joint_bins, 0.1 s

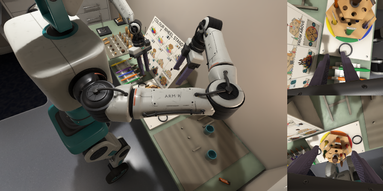R joints 96 44 -90 91 -70 95 88, 453 -195 237, -20 17 -96, -64 -77 0, 90. L joints 122 7 -147 104 -34 22 -42, 424 15 113, 0 -33 -94, -100 -7 2, 30. Torso joints 373. Base. Camera -13 -482 787, 38 44 -82, 77 -63 2

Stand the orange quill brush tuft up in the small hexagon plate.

128 128 128 128 128 128 128 180 126 121 129 119 117 149 165 60 127 128 128 128
